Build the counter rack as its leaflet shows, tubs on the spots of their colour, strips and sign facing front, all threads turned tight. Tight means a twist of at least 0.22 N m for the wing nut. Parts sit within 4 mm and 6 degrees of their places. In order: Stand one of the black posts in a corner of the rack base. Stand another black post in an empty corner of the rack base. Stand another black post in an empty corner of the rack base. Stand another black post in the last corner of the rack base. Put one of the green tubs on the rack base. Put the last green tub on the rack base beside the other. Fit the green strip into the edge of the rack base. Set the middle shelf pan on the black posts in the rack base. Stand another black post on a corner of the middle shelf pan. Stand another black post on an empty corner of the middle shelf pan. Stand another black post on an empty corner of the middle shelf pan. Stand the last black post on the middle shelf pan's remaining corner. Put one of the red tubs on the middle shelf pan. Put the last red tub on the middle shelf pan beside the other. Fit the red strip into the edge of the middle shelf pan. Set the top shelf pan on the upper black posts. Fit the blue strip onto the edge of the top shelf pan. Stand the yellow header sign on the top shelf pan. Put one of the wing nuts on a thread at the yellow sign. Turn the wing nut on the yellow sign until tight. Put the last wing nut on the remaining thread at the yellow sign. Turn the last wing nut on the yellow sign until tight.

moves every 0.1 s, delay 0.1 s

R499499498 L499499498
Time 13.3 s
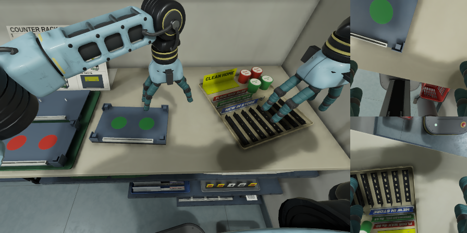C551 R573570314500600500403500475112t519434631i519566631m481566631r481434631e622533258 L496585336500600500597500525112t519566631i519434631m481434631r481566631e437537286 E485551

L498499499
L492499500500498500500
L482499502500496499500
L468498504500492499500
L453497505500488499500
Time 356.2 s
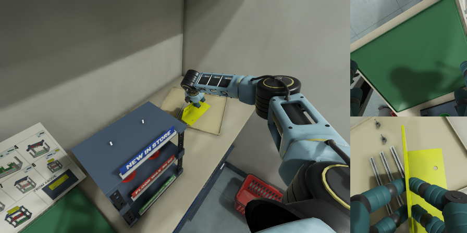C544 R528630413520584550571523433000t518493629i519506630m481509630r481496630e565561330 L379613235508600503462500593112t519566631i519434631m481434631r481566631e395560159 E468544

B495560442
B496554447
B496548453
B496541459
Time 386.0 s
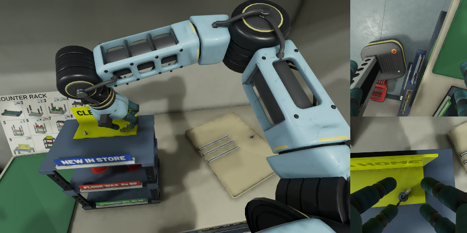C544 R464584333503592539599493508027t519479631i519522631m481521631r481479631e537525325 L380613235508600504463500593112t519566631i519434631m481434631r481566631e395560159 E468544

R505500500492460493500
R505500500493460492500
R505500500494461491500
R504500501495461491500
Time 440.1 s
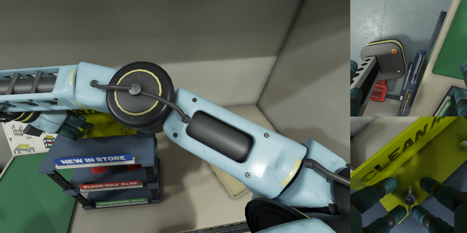C544 R432589330531585542580500440026t519479631i519521631m481511629r481489629e492538297 L380613235508600504462500593112t519566631i519434631m481434631r481566631e396560159 E468544

Rm500507502r500493502
Rm500507502r500493502
Ri500499500
R503497499m500503501r500496501
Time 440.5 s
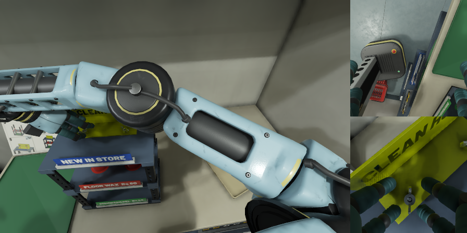C544 R432589330531585542580500440027t519478631i519522631m481519631r481481631e492538297 L380613235508600504462500593112t519566631i519434631m481434631r481566631e396560159 E468544

R503491499500499500500
R503485499499496500500m500502500e503496503
R504484499497489501500
R505487500495481501500
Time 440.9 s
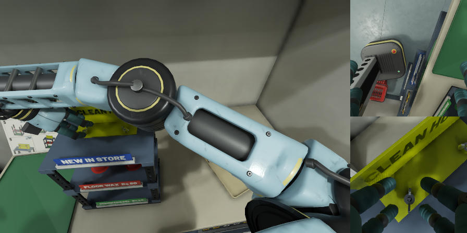C544 R432586330529586542582500443027t519478631i519521631m481521631r481479631e493536299 L380613235508600504462500593112t519566631i519434631m481434631r481566631e396560159 E468544

R506492500493472501500
R507496500491466501500
R507498499490462500500
R507499499489461499500
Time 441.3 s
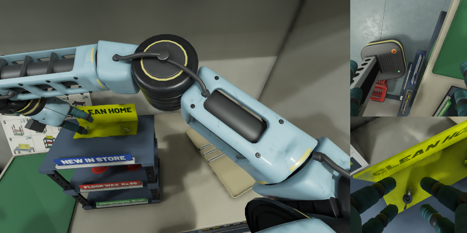C544 R433584331517589543594497467027t519478631i519521631m481521631r481479631e499532305 L380613235508600504462500593112t519566631i519434631m481434631r481566631e396560159 E468544

R506499499490461497500
R505499500490461496500
R505499500491460495500
R505500501491460494500
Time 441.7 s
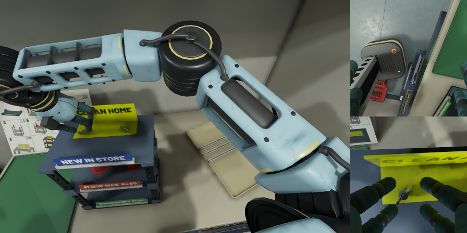C544 R434584330504593537599492509027t519478631i519521631m481521631r481479631e508529313 L380613235508600504463500593112t519566631i519434631m481434631r481566631e396560159 E468544

R506500500492460494500
R506500500492461493500
R505500500493461492500
R505500500494460491500
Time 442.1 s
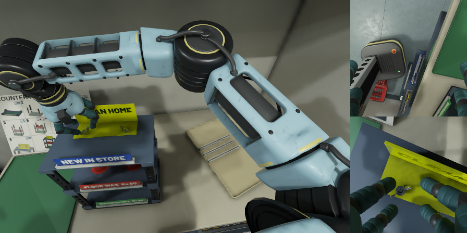C544 R435584330497596529586488549027t519478631i519521631m481521631r481479631e513530317 L380613235508600504462500593112t519566631i519434631m481434631r481566631e396560159 E468544

R505500500496460491500
R505500500497460491500
R505500500498460490500
R505500500499460490500
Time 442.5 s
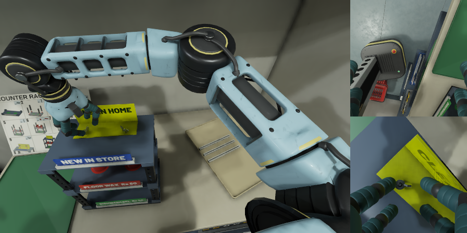C544 R436585330496597522557484581027t519478631i519521631m481521631r481479631e515532319 L380613235508600504462500593112t519566631i519434631m481434631r481566631e396560159 E468544

R504500500500460490500
R504500499502461490500
R504500499502465491500
R504500499503469492500
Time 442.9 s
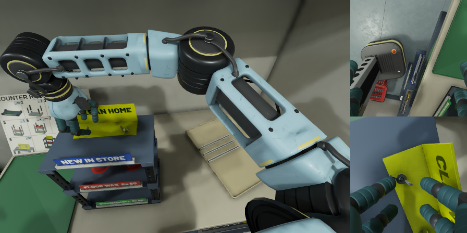C544 R437585330497598521517480596027t519478631i519521631m481521631r481479631e515533319 L380613235508600504462500593112t519566631i519434631m481434631r481566631e396560159 E468544

R504500500502476494500
R503500500502483496500
hold
hold
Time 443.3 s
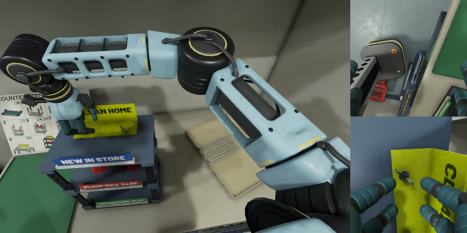C544 R437585330498597523491477597027t519478631i519521631m481521631r481479631e515533320 L380613235508600504462500593112t519566631i519434631m481434631r481566631e396560159 E468544

hold
hold
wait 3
R504499500
hold
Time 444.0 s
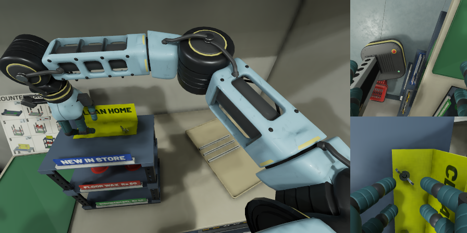C544 R437585330498597523489477597027t519478631i519521631m481521631r481479631e515533319 L380613235508600504462500593112t519566631i519434631m481434631r481566631e396560159 E468544

hold
hold
hold
R501506499t500503500i500497500m500498500r500502500
R500512498499501501500t500505500i500495500m500496500r500505500
